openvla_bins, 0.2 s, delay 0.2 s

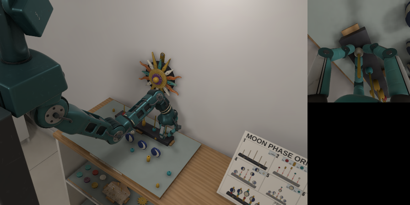R 59 164 1316, -8 81 58, -100 -5 -6, 20, tips 0 -19 151, 16 9 152, -16 9 152. Base. Camera 952, 8 -81 -58

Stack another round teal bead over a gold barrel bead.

128 124 124 128 128 128 44 128 128 128 128 128 128 128 128 128 128 128 128
